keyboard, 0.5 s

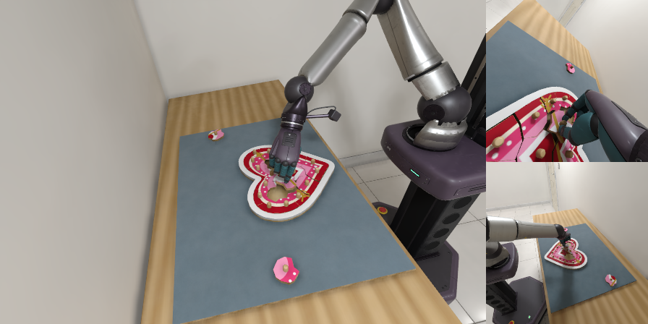R 71 503 514, -14 99 2, -27 -2 -96, 2, tips 15 34 125, 16 56 126, 7 45 64, -10 41 58, -22 41 53. Base. Camera 561, -7 64 76, 99 11 0

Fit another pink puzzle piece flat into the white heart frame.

> d1 f5 s1 k1 e1 j1 x2
